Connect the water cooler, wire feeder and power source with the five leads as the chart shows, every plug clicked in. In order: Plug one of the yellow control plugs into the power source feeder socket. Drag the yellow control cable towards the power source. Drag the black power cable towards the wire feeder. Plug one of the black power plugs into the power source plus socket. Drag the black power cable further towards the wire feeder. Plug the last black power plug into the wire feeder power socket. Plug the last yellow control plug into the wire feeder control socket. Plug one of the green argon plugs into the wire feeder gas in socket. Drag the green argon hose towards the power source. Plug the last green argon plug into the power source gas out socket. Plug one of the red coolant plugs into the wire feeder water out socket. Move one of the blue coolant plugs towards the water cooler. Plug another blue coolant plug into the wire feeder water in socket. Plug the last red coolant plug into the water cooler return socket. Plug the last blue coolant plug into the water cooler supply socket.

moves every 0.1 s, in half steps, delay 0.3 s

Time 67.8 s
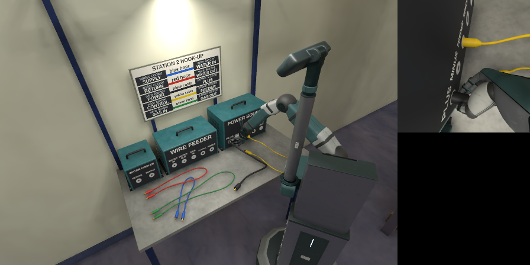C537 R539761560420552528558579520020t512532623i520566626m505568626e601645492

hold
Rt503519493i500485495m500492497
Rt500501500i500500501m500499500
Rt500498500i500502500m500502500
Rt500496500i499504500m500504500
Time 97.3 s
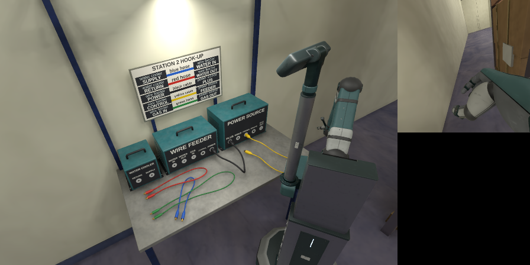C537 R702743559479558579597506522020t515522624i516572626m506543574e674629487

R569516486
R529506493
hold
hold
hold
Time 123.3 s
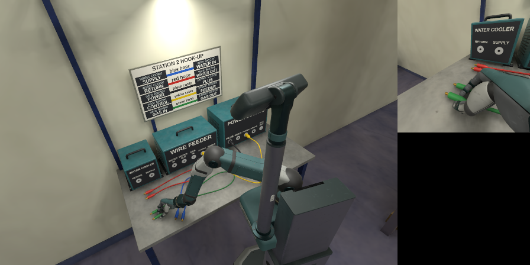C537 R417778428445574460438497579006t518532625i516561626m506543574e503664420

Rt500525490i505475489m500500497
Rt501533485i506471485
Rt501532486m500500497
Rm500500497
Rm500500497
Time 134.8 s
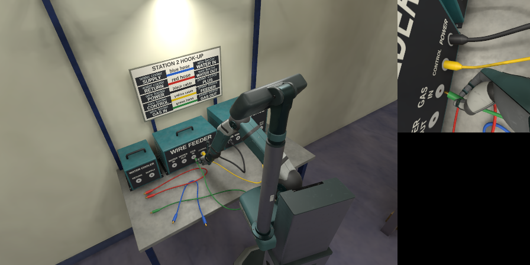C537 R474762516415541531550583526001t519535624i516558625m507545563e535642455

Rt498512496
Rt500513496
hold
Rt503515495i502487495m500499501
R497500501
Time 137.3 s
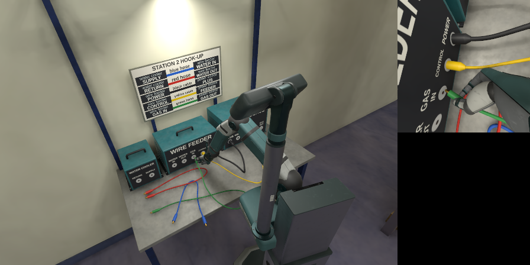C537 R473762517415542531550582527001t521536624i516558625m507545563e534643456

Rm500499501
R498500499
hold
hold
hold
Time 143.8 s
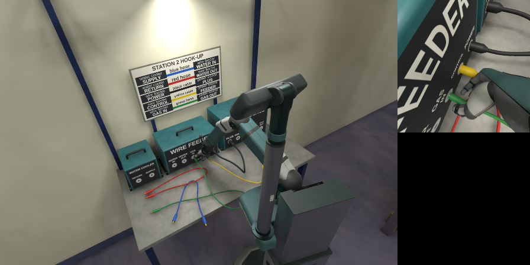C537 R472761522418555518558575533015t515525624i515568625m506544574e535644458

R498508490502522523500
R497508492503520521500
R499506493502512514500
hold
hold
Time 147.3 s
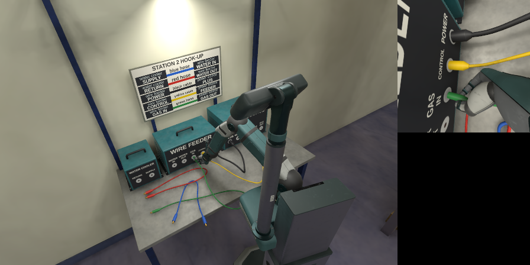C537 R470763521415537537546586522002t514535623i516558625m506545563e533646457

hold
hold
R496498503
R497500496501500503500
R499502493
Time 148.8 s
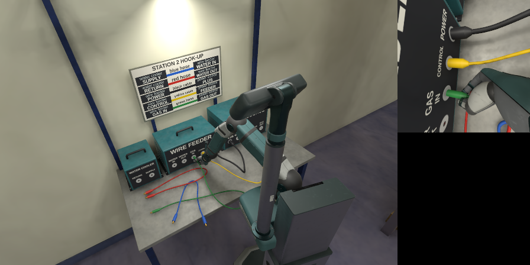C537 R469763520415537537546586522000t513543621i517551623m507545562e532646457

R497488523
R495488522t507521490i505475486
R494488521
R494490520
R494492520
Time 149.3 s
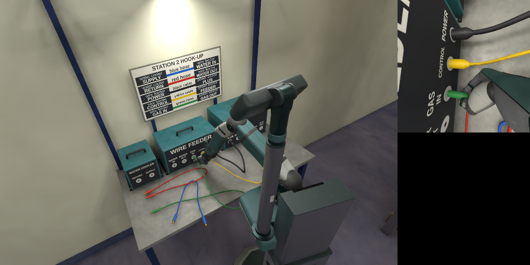C537 R469763520415537537547586521000t511544620i517552624m507545561e532647457

R496492521
hold
R496490521
hold
R494490520
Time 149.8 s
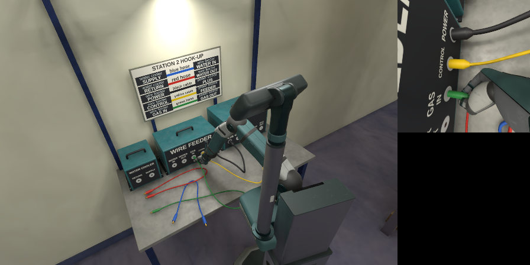C537 R469763521415537537547586521000t511544620i517552624m507545561e532647457

hold
hold
R499494506
R502498496501500503500
R505500496
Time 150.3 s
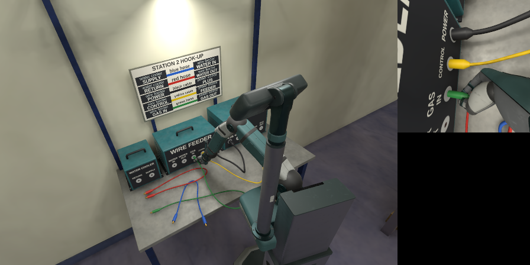C537 R469763521415537537547586521000t511544620i517552624m507545561e532647457

Ri505475486
hold
R504496500
Ri505476487
Rt506512495i503484492m500499503
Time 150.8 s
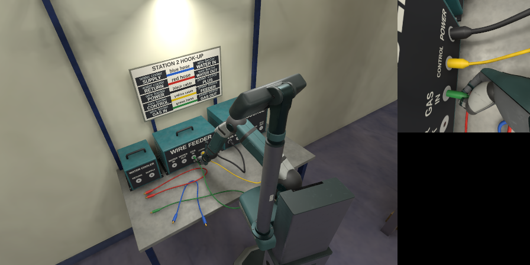C537 R469764520415536537546586522000t512544621i517551623m507545561e532646457

Rt504496501i500502499m500499507
Rt503484504i498515502m500499510
Rt503484504i498516502
Rt502484502i498514501m499500507
Rt501493500i500506500m499500505
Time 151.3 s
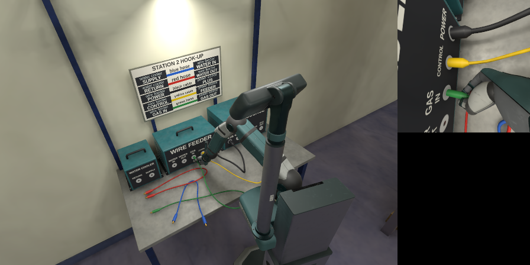C537 R469763519414536537546586522000t513539622i516557624m507544566e532646457

Rt500498500i500501500m499501506
Ri500498500m500501506
hold
R501500503m500501504
R510498507504496497500
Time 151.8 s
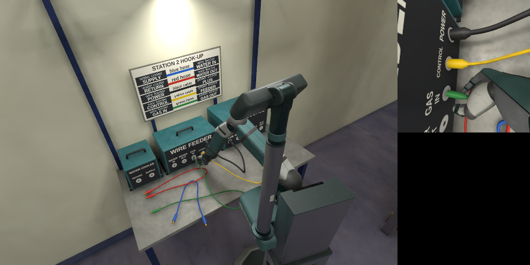C537 R470763520414536537546586522016t515525624i515569625m506543575e533646457

R514494512505492494500
R512496508
R505498503501498498500m500500499
Rm500500498
hold
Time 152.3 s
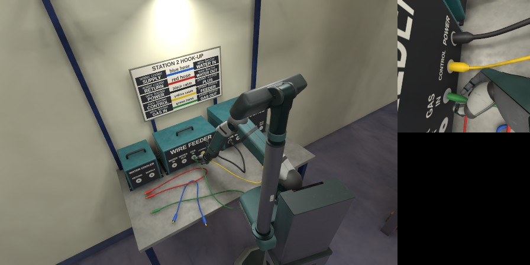C537 R472762521414538535547584525015t515526625i515568625m506544578e534645457

Rm500500498
Rt500502500i500499500m500500498
Rt500505500i500495500
Rt500505500
Rt500505500i500495500
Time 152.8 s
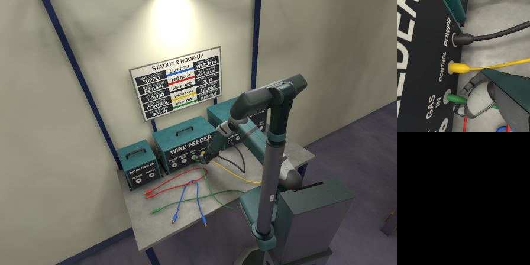C537 R472762521414538535548584525015t515526625i515567625m506544576e534645457

Rt500505500i501495500
Rt500505500i501495500
Rt500500499i501495500
Rt501507498i501494498m500500499
Rt502519493i503482493m500500497
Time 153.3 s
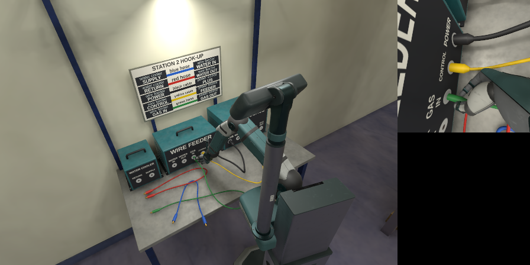C537 R472762521414538535548584525005t515532625i516560626m506544575e534645457

Rt503530487i505473486
Rt503532486i505471485m500500497
Rm500500497
Rt503524491i504478491m500500497
Rt502517494i502486494m500500497
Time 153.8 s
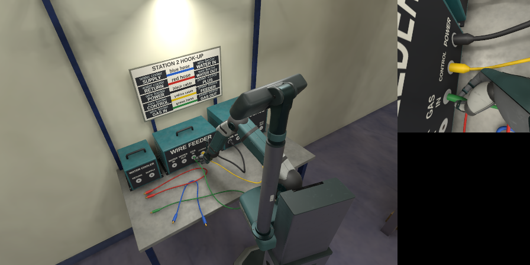C537 R472762521414538535548584525002t515534624i516558625m506544572e534645457

Rt502514495i502488495m500500497
Ri502487495m500500497
R500500500m500500497
hold
R499500502m500500497
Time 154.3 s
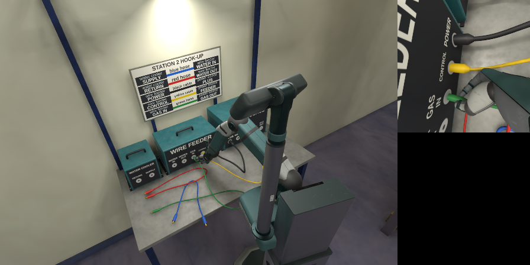C537 R472762521414538535548584525003t515534624i516559625m506544567e534645457

R497498505
R494498508
R492498512t503517495i503483494m500501498
Rt504520493i504480492
R493498510t504523491i504477490
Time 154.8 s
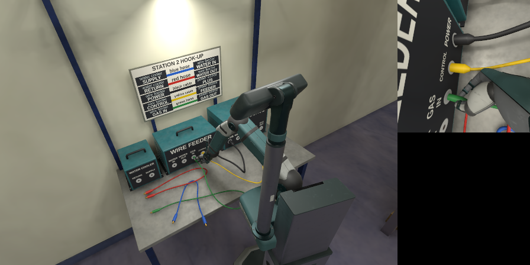C537 R472762521414538535548584525003t514534624i516559625m507545564e534645457

R493498510t505526489i504474488
Rt506529488i503472486
Rt507530487i503470485
R494498508i505471485
R495496506
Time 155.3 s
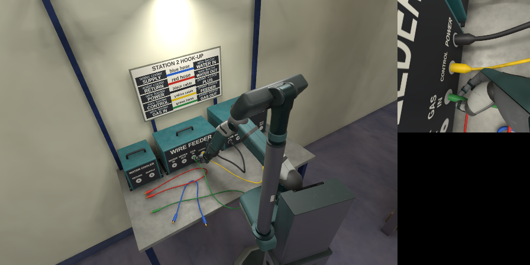C537 R472762522415538535548584525002t513535623i517558625m507546562e534646458

R493494510
R491494513
R490494515
Rt510530486
hold
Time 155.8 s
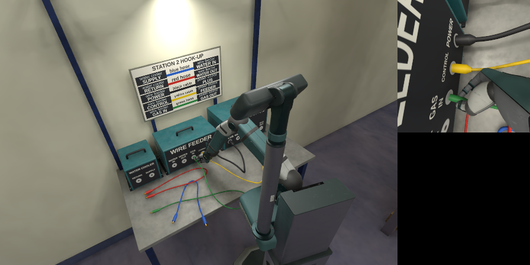C537 R471762522415539535548584525002t512535624i516558625m507546562e534645458

hold
R495498506
R499500502
R501502498
R501502498
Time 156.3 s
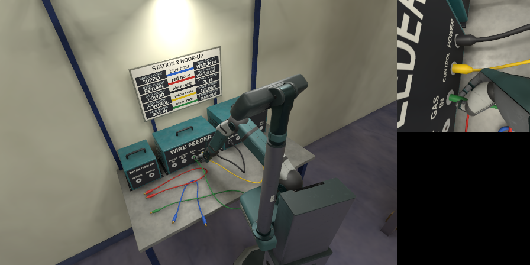C537 R471761522415539535548584525002t513535623i516559625m507546562e534645458

R501500498
Rt508524491i504477490
Rt508518493i503483493
Rt507517494i502484494
R502500501t505513496i501487495
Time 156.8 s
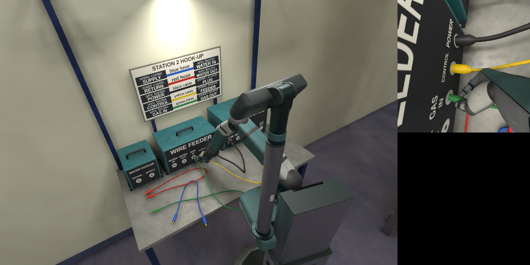C537 R472762522414538535548584525002t514535624i516558625m507546562e534645458

Rt499504499i501496499
Rt497499500i501501500
Rt498497500i501503500
Rt498495500i500505500
R500500500500500500500t498490500i499510500m500499505
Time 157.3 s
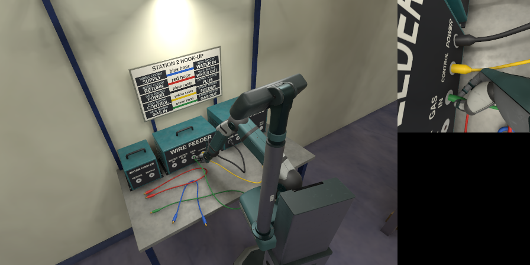C537 R472762522414538535548584526004t517534624i517560625m507546562e534645457

Ri498507500m500499506
Rt500495500m500500506
R503496499t500499500m500500506
R515484492500502500500t501501500m500500502
R531468484m500500502
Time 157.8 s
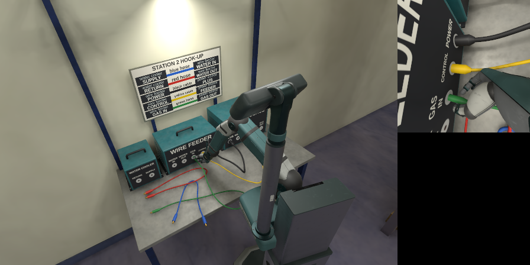C537 R472762522414538535548584525018t514524624i516569625m507545568e534645457

R538450470501500498500m500500502
R535442462504496497500
R520446465508486493500
R507460472513476488500m500500502
R500474478516470486500
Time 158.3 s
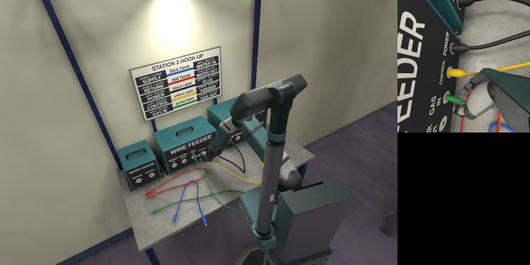C537 R479753517415538535548584526017t515525624i515569625m507544572e540635452

R500486478517468484500
R504492475519468485500m500499501
R507492472518470487500
R509492469516470486500
R510494467517470484500
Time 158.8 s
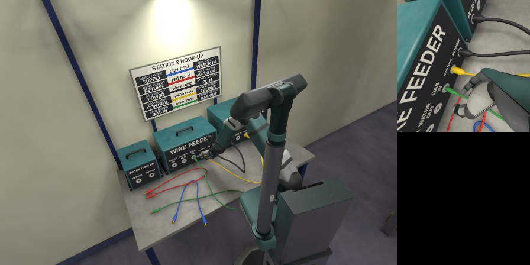C537 R480746509413545519548572550017t515525624i515569625m507544574e544629447

R510494467517470484500
R510496467518470487500
R511494465518470487500
R512494463517470484500
R512494463517470484500
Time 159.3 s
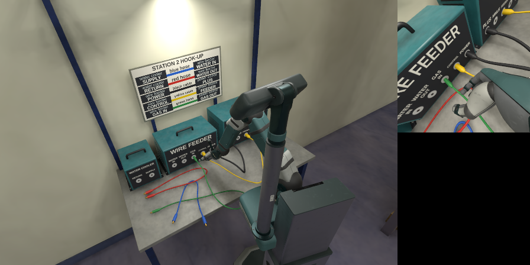C537 R483745501416554504540556572016t515525624i515569625m507543574e546626444

R511496465518470487500
R509496464518470487500
R509494464517470484500
R512494463517470484500
R510494467518474487500
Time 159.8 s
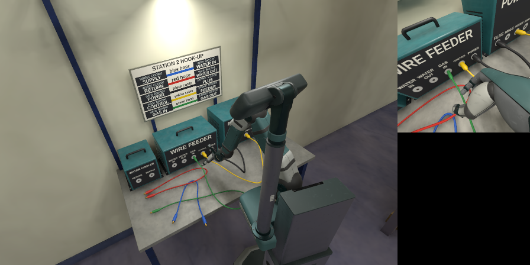C537 R487744491425565493524538589016t515525624i515569625m507543574e549622440

R505498478511484492500
R500500491504494497500
hold
hold
hold
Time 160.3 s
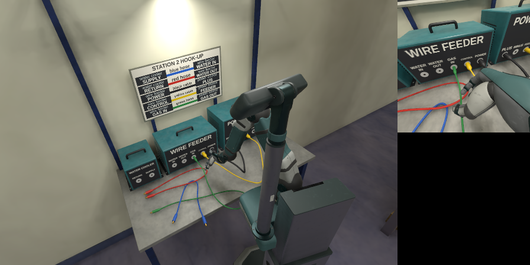C537 R490744485433573487510526596016t515525624i515569625m507543574e550620437

hold
Re491494509
Re486492515
R500502500e481490520
Re477490522
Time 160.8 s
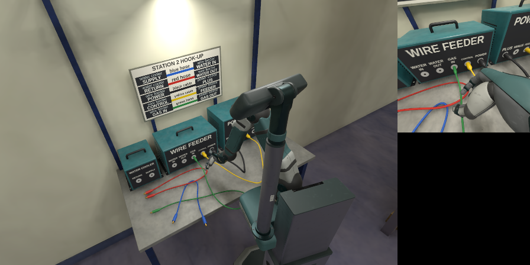C537 R490744485433573487510526596016t515525624i515569625m507543574e550620437

Re477488524
Re476488526
Re475488528
Re475488528
Re475490528
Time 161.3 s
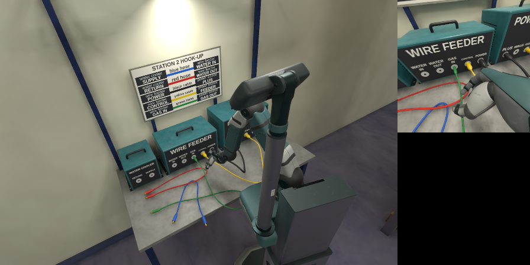C537 R489744485433573487510526596016t515525624i515569625m507543574e544617443

Re476492526
Re477492524
Re479492523
Re480494521
Re482494518
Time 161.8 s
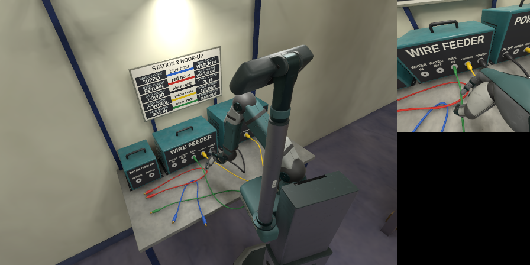C537 R489744485433573487510526596016t515525624i515569625m507543574e538614449

Re486496515
R502498501e490496511
Re495496506
hold
hold
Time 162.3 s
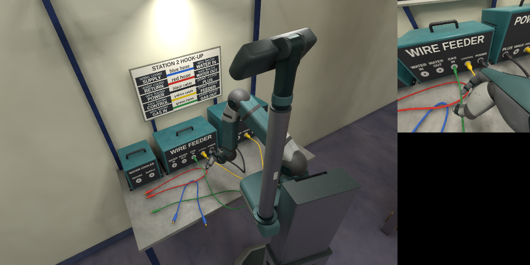C537 R489744485433573487510526596016t515525624i515569625m507543574e533613454

hold
R523508498511490492500t500502500i500498500
R545518496522482487500t500506499i500494499m500500498
R564524481526478484500t500503500i500497500m499500500
R572524460526478484500t500499500i500501500
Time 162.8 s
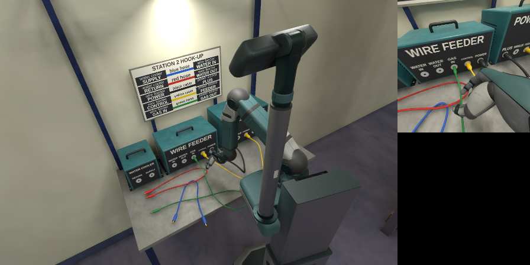C537 R491744485435575488509524597016t515525624i516568625m507543574e534613455

R574522439522478487500m500500501
R571520426520482488500
R568528425514484489500
R558542431511486492500
R537566454507492495500
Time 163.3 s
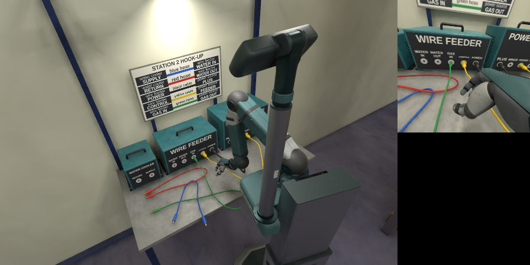C537 R509750474447584493491502600014t515526624i516567625m506543574e533621461

R515578479504496497500
R503554495
R501520498
hold
hold
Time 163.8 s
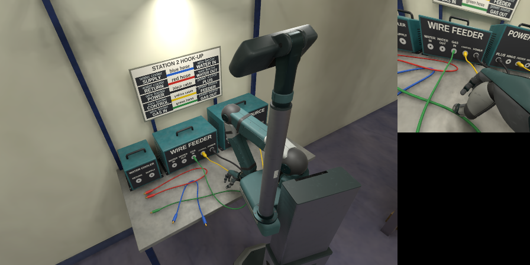C537 R518765464451587495484497599015t515526624i516568625m507543574e527642467

hold
hold
hold
R499500502
hold
